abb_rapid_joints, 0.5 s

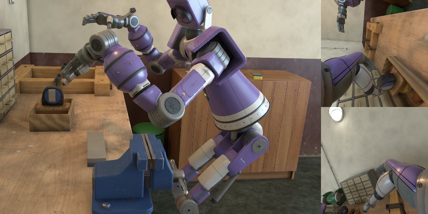R joints 54 57 18 123 -94 53 -125, 499 -240 312, 37 86 -35, 89 -22 41, 96, tips 15 -12 123, 21 106 124, 4 106 125, -13 107 122. L joints 80 40 -13 103 78 -83 -74, 597 202 155, 71 -4 -70, 6 100 0, 62, tips 15 -8 124, 21 -85 125, 4 -86 126, -13 -86 122. Torso joints 358. Camera 484 1456 438, -16 -94 -29, -99 16 5
T_ROB_R: MoveAbsJ [54.1,57.2,18.1,123.0,-94.2,53.4,-124.7], vmax, fine, tool0;
T_ROB_R: g_MoveTo 96.0;
T_ROB_R: Set_thumb [14.9,-12.0,123.1];
T_ROB_R: Set_index [21.1,105.6,124.2];
T_ROB_R: Set_middle [3.9,106.3,125.3];
T_ROB_R: Set_ring [-12.6,106.7,121.6];
T_ROB_L: MoveAbsJ [80.2,40.2,-13.4,103.3,77.7,-83.4,-74.4], vmax, fine, tool0;
T_ROB_L: g_MoveTo 62.4;
T_ROB_L: Set_thumb [14.7,-8.1,124.2];
T_ROB_L: Set_index [20.9,-85.3,125.1];
T_ROB_L: Set_middle [3.9,-85.7,125.5];
T_ROB_L: Set_ring [-12.5,-85.8,121.7];
Set_torso [358.2];

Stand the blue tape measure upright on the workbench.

T_ROB_L: MoveAbsJ [78.9,36.1,-16.8,93.8,73.7,-77.5,-82.2], vmax, fine, tool0;
T_ROB_L: g_MoveTo 62.1;
T_ROB_L: Set_thumb [14.6,-8.4,123.9];
T_ROB_L: Set_index [20.9,-85.5,125.1];
T_ROB_L: Set_middle [4.0,-85.6,125.1];
T_ROB_L: Set_ring [-12.6,-85.7,121.7];
